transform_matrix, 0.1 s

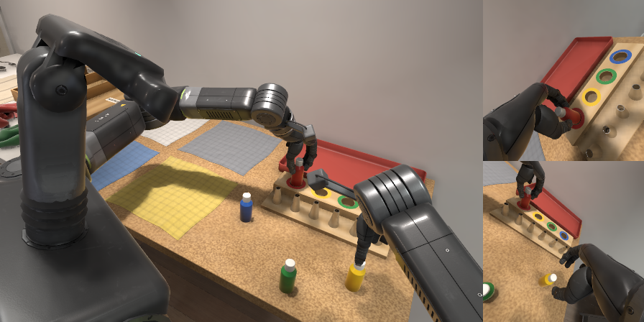R 505 -190 918, 0 0 -100, 96 29 0, 49, tips 15 15 125, 24 79 125, 6 79 125, -10 40 66, -21 39 60. L 636 81 886, 0 0 -100, -100 6 0, 23, tips 15 -28 124, 23 -65 125, 7 -65 125, -10 -43 56, -22 -42 51. Base. Camera 56 -351 1380, 55 62 -56, 76 -65 3
right matrix: -0.286 0.958 0.002 0.505 0.958 0.286 0.004 -0.190 0.003 0.003 -1.000 0.918; gripper: 0.049; thumb: 0.015 0.015 0.125; index: 0.024 0.079 0.125; middle: 0.006 0.079 0.125; ring: -0.010 0.040 0.066; little: -0.021 0.039 0.060
left matrix: -0.059 -0.998 0.002 0.636 -0.998 0.059 0.000 0.081 0.000 -0.002 -1.000 0.886; gripper: 0.023; thumb: 0.015 -0.028 0.124; index: 0.023 -0.065 0.125; middle: 0.007 -0.065 0.125; ring: -0.010 -0.043 0.056; little: -0.022 -0.042 0.051
base: 0.000 0.000 0.000

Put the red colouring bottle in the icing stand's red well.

right matrix: -0.286 0.958 0.002 0.505 0.958 0.286 0.003 -0.190 0.002 0.003 -1.000 0.918; gripper: 0.050; thumb: 0.015 0.014 0.125; ring: -0.010 0.041 0.066
left matrix: -0.058 -0.998 0.002 0.635 -0.998 0.058 0.000 0.081 0.000 -0.002 -1.000 0.879; gripper: 0.007; thumb: 0.015 -0.044 0.119; index: 0.022 -0.058 0.123; middle: 0.006 -0.056 0.122; ring: -0.010 -0.042 0.057; little: -0.021 -0.041 0.051
